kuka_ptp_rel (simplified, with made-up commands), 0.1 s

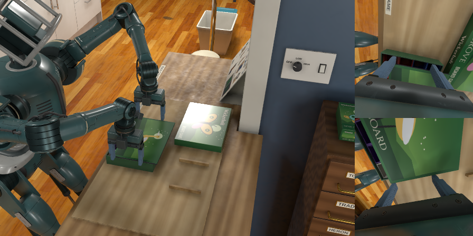R joints 114 25 -112 104 -71 76 -19, 423 -78 69, -1 -2 -100, 100 0 -1, 90. L joints 127 39 -130 111 -68 69 149, 423 190 71, 1 3 -100, 100 0 1, 90. Torso joints 347. Base. Camera 846 -1043 992, -20 79 -58, 97 25 1

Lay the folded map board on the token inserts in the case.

R: PTP_REL {A1 0.07, A2 -0.23, A3 0.13, A4 0.90, A5 -0.12, A6 -0.25, A7 1.11}
R: GRIP(90.2)
L: PTP_REL {A1 0.45, A2 0.89, A3 -0.27, A4 1.18, A5 -0.37, A6 0.06, A7 0.34}
L: GRIP(90.1)
